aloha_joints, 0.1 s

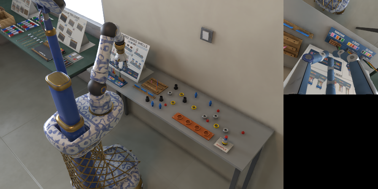R joints -9 26 24 111 -15 45 -47, 434 203 908, 1 0 -100, 3 100 0, 12, tips 0 -14 147, 12 7 147, -12 7 147. Torso joints 516. Base. Camera -623 -1099 2099, 52 55 -66, 70 -72 -4
[-0.149, 0.461, 0.425, 1.945, -0.267, 0.783, -0.815, 0.09, 0.000, -0.014, 0.147, 0.012, 0.007, 0.147, -0.012, 0.007, 0.147, 0.516, 0.000, 0.000, 0.000]

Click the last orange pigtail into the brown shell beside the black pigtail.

[-0.031, 0.437, 0.414, 1.966, -0.242, 0.788, -0.929, 0.08, 0.000, -0.014, 0.147, 0.012, 0.007, 0.147, -0.012, 0.007, 0.147, 0.516, 0.000, 0.000, 0.000]
